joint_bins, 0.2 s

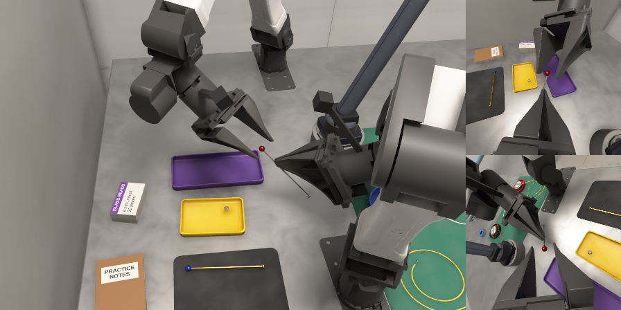R joints 51 26 92 70 42 109, 177 88 125, -63 40 -67, 74 57 -36, 36. L joints 119 -19 151 59 146 -86, 143 109 103, 78 -30 -55, -45 -88 -14, 2. Camera 303 583 635, -11 -68 -72, -99 16 0

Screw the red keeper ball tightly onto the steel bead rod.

128 140 111 133 128 57 122 128 128 128 128 128 128 0
